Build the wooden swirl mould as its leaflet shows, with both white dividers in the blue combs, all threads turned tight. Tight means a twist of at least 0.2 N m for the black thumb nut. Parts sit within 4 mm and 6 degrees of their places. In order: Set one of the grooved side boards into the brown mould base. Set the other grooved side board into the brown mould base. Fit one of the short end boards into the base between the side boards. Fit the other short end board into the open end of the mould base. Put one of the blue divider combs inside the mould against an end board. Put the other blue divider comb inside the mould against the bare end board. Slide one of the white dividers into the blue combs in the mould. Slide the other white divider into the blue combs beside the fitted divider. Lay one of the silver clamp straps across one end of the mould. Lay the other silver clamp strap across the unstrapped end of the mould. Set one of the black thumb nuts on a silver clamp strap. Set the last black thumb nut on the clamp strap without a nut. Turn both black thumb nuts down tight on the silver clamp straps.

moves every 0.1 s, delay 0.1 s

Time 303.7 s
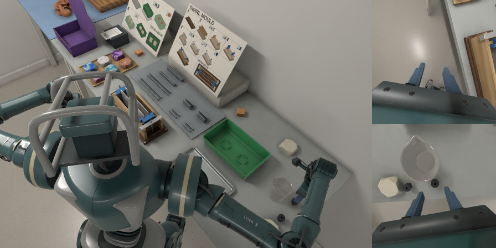C553 R610755353499600502567500574050e568694291 L375737447494594534598499519045e319685382

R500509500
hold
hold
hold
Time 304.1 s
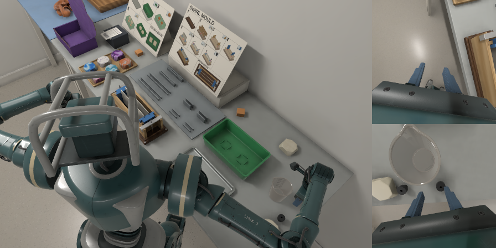C553 R610759353499600502567499574050e568694291 L375737447494594534598499519045e319685382

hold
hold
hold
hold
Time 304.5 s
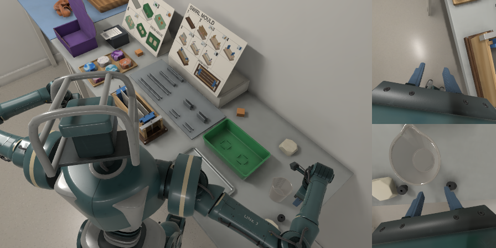C553 R610759353499600502567499574050e568694291 L375737447494594534598499519045e319685382

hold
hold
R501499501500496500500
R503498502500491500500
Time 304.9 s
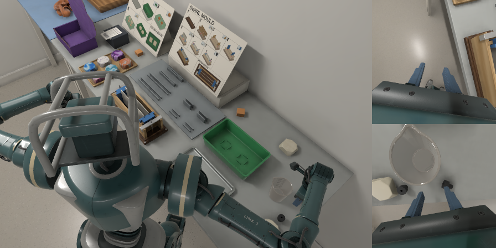C553 R610759353499600502567499574050e569694291 L375737447494594534598499519045e319685382

R505497504499483500500
R507496505499476499500
R509494506500472499500e505500508
R509493507500469499500e504501507
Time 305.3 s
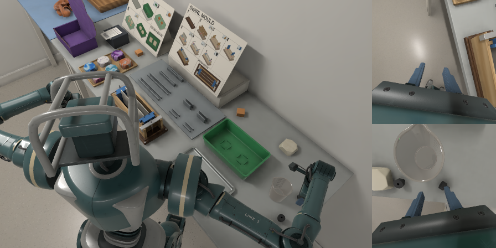C553 R612757354500600501543499590050e570693293 L375737447494594534598499519045e319685382

R509494507500468499500e505499508
R509496507499469499500e504498507
R509504506499471499500
R508513505500475499500
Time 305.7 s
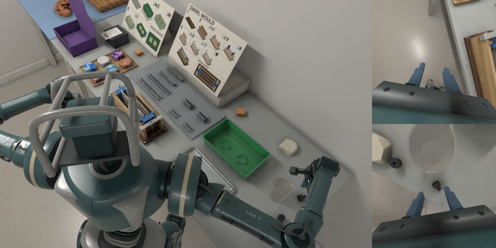C553 R617755357501600502499498600050e572693297 L375737447494594534598499519045e319685382

R505517503500485500500
R502516501500494500500
R500509501
hold
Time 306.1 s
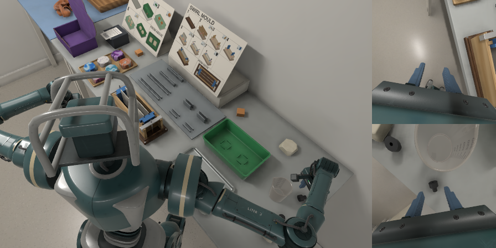C553 R618762358501600502479499598050e573692299 L375737447494594534598499519045e319685382

hold
hold
R500503499500500497500
R499507499501500495500
R498512499502500492500
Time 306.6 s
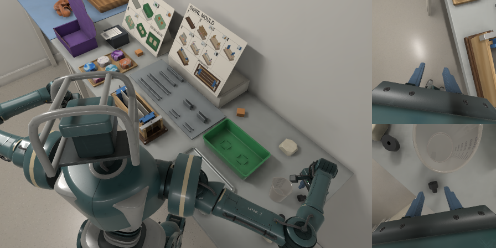C553 R618763358504600502480499598050e573692298 L375737447494594534598499519045e319685382

R498515500502500491500e494504490
R498516500502500494500
R499514501501500497500
R500512499
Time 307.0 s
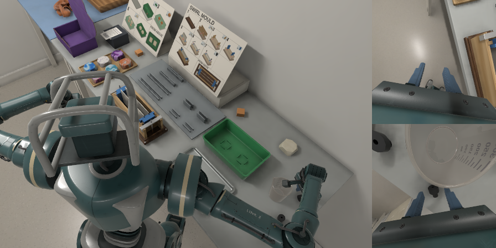C553 R617769358514599505480498598050e571693295 L375737447494594534598499519045e319685382

R500509500
R500505500
hold
hold
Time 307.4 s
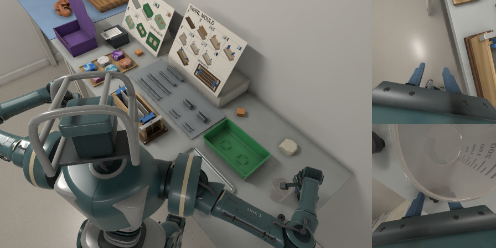C553 R617772358515599505480498598050e572693296 L375737447494594534598499519045e319685382

R500500500
R500500500500500500460
R500500500500500500460
R500500500500500500460
R500500500500500500462
